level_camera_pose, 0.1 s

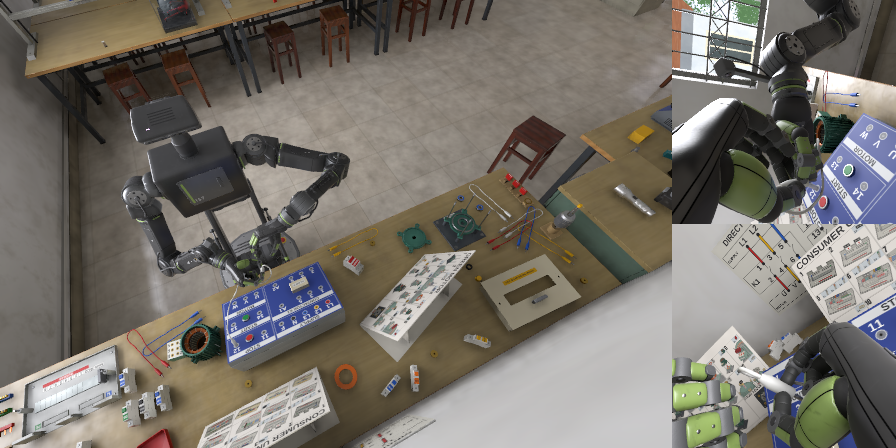R -280 964 390, 97 17 17, 17 3 -98, 0, tips 17 35 106, 19 55 107, 7 45 63, -10 43 56, -22 42 51. L -278 926 442, -18 76 -62, 98 20 -4, 26, tips 15 -26 124, 21 -66 125, 4 -67 125, -12 -67 122, -28 -69 109. Base. Camera 2018, -4 86 51, 100 4 0
R430741348597517517517503402000t500500500i500500500m500500500r500500500l500500500 L430731361482576438598520496026t500500500i500500500m500500500r500500500l500500500 B500500500

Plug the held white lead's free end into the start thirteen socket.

R432741348597514518518501402000t502511494i502490494m500499501l501499501 L431731362481577439598522496026t500501500
